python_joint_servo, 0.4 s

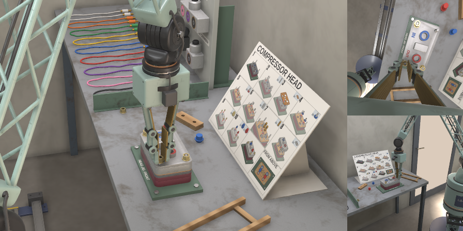R joints 86 30 122 0 27 -54, 75 -622 112, 0 0 -100, -53 -85 0, 16. Torso joints 99. Base. Camera -591 392 930, 45 -74 -50, -84 -54 3
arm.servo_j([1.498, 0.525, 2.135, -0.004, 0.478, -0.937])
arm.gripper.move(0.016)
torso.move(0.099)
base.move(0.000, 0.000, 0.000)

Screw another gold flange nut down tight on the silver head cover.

arm.servo_j([1.501, 0.527, 2.134, 0.005, 0.479, -0.261])
arm.gripper.move(0.014)
